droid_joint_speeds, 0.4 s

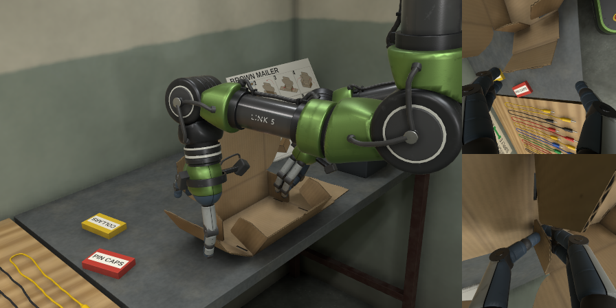R joints -14 -8 82 -28 -62 -56, 464 -137 36, 39 34 -86, -5 94 35, 0, tips 0 -6 144, 12 9 147, -12 8 146. L joints 3 -10 105 -9 -105 -33, 431 226 140, 40 -19 -89, -78 44 -45, 120, tips 0 69 145, 12 -68 146, -12 -68 146. Torso joints 797. Base. Camera -101 785 575, 57 -73 -38, -80 -60 -5

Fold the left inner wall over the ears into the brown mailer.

[0.00, 0.00, 0.00, 0.00, 0.00, 0.00, 1.00, 0.000, 0.000, 0.000, 0.000, 0.000, 0.000, 0.000, 0.000, 0.000, 0.21, 0.10, -0.44, 0.26, 0.12, 0.21, 0.05, 0.000, 0.000, 0.000, 0.000, 0.000, 0.000, 0.000, 0.000, 0.000, 0.000, 0.000, 0.000, 0.000]
